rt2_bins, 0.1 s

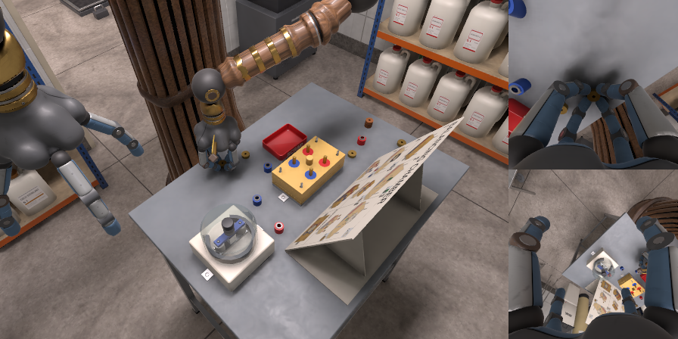R 412 -628 372, 0 0 -100, 10 99 0, 195, tips 0 -110 179, 109 0 179, 0 109 179, -109 0 179. L 328 -255 19, 0 0 -100, -8 -100 0, 21, tips 0 21 178, 20 0 178, 0 -19 179, -21 0 178. Base. Camera 868 -687 816, -43 46 -78, 76 65 -5

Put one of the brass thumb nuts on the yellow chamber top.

0 128 128 128 128 128 128 0 128 128 128 128 128 128 128 128 128 128 128 128 128 128 131 128 128 130 247 128 128 128 128 128 128 128 128 128 128 128 128 128 128 128
